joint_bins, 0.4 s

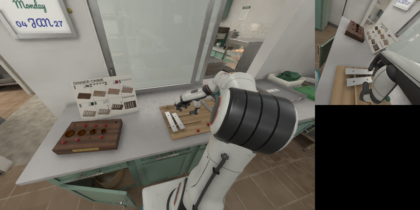R joints 39 7 103 12 96 -138, 492 -159 1068, 3 5 -100, 50 86 6, 28, tips 23 32 155, 23 101 157, 9 62 105, -14 57 94, -30 56 84. Torso joints 486. Base. Camera 24 137 1563, 75 -17 -64, -21 -98 0

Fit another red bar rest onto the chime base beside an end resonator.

156 161 103 113 144 94 52 128 128 128 128 128 128 128 128 128 128 128 128 128 128 128 128 128 128 128
